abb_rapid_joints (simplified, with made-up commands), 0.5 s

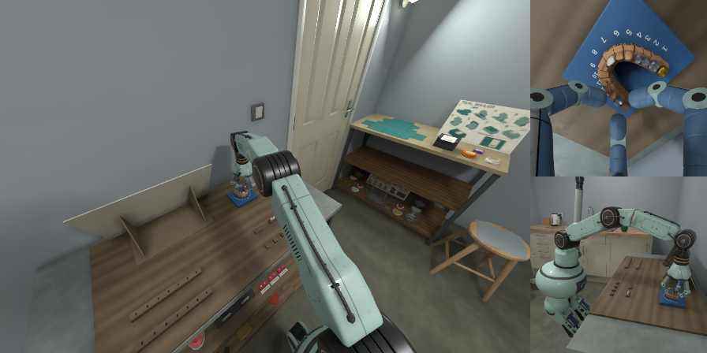R joints 18 52 46 3 73 -26, 621 -200 64, -1 0 -100, 99 14 -1, 25, tips 0 -22 133, 17 10 133, -17 9 132. Torso joints 239. Base. Camera 41 154 650, 60 -51 -61, -64 -77 0
MoveAbsJ [17.6,51.8,46.4,3.0,73.4,-26.5], v10, fine, tool0;
g_MoveTo 24.9;
Set_thumb [0.0,-21.6,132.9];
Set_index [17.3,10.0,132.8];
Set_middle [-17.4,9.4,132.5];
Set_torso [238.9];
Set_base [0.0,0.0,0.0];

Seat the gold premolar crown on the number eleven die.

MoveAbsJ [17.8,49.2,50.4,3.1,71.9,-24.0], v40, fine, tool0;
g_MoveTo 22.3;
Set_thumb [0.0,-19.8,132.9];
Set_index [16.4,10.0,132.8];
Set_middle [-16.5,9.4,132.5];
Set_base [-0.1,0.1,0.0];
